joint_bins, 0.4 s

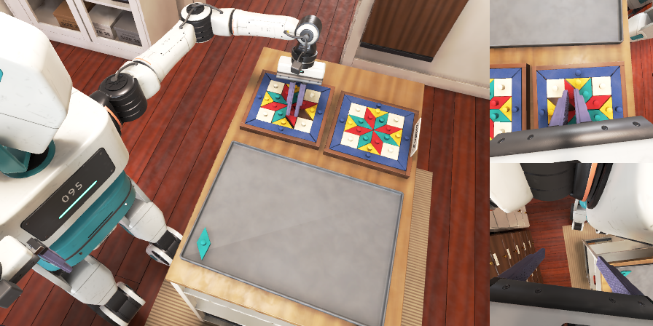R joints 122 50 -69 135 -41 104 -85, 213 -181 226, 0 0 -100, 0 100 0, 128. L joints 97 97 -91 79 -77 95 -85, 332 600 53, 9 -25 -97, -93 -37 0, 14. Torso joints 312. Base. Camera 599 -67 936, -28 42 -86, 83 56 1

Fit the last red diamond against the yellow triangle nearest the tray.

128 128 128 128 128 128 128 255 126 128 126 128 129 124 127 17 128 128 128 128
